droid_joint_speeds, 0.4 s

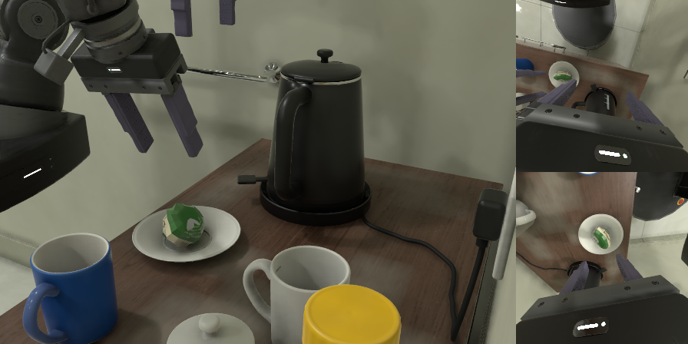R joints -3 24 27 110 -11 45 -61, 450 59 160, 4 42 -91, -99 -9 -8, 62. L joints 63 -19 58 110 -4 78 -6, 386 256 276, 0 0 -100, 0 100 0, 110. Torso joints 496. Camera 837 -423 397, -43 80 -42, 88 47 0

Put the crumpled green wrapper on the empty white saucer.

done
